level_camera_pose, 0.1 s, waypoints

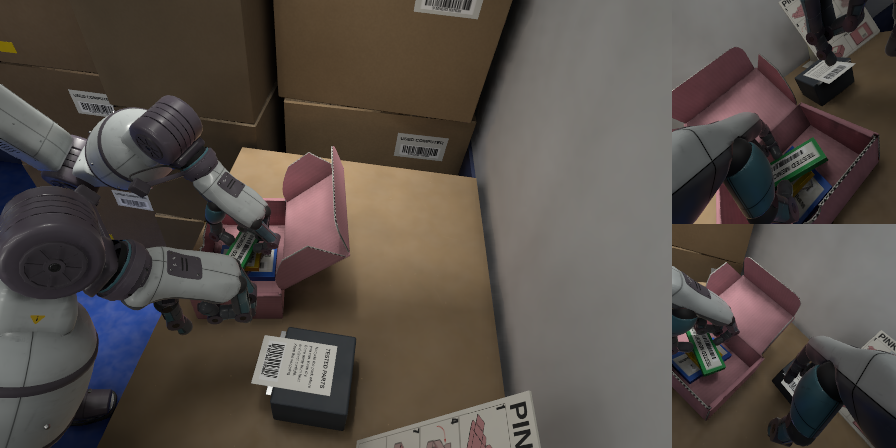R -143 534 299, -1 100 0, 97 1 24, 41, tips 21 16 153, 21 100 155, 9 55 93. L -139 622 501, 1 100 -1, -96 1 26, 22, tips 24 -29 133, 25 -86 135, 9 -56 79. Base. Camera 1415, 4 74 67, 100 -5 0
R464634325499600500597501524041t500500500i500500500m500500500 L465655375501600499404501526022t500500500i500500500m500500500 B500500500

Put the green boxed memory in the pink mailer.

R464634325499600499597501525041m500500499 L465658375501600499404502528007t500495499i500504499m500501501
